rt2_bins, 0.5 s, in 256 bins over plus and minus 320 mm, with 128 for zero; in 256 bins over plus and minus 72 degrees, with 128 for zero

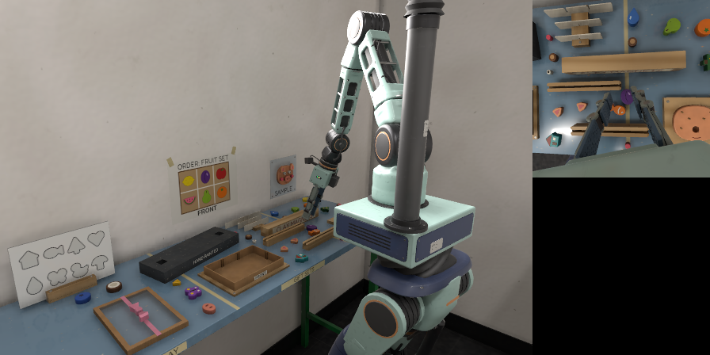R 420 -63 874, 31 13 -94, 37 -93 -1, 42. Base. Camera -496 819 1333, 77 -58 -25, -60 -80 -1

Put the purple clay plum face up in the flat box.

0 127 124 125 128 127 127 178 128 128 128
